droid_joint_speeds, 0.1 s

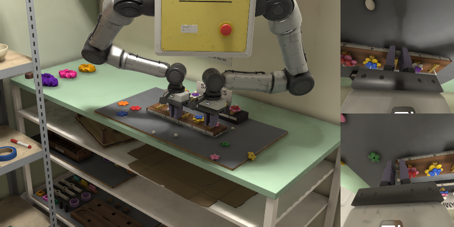R joints 25 28 -97 127 22 -96 140, 140 -56 84, 0 0 -100, 65 76 0, 14. L joints 47 29 -107 117 38 -78 59, 248 78 67, 0 0 -100, 65 76 0, 14. Torso joints 510. Base. Camera -1465 89 836, 91 1 -41, 1 -100 1

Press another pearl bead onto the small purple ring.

[0.29, 0.14, 0.27, -0.05, 0.42, 0.11, -0.27, 1.00, 0.31, 0.06, 0.19, -0.21, 0.46, 0.11, -0.39, 1.00, 0.002, 0.000, 0.000, 0.00]
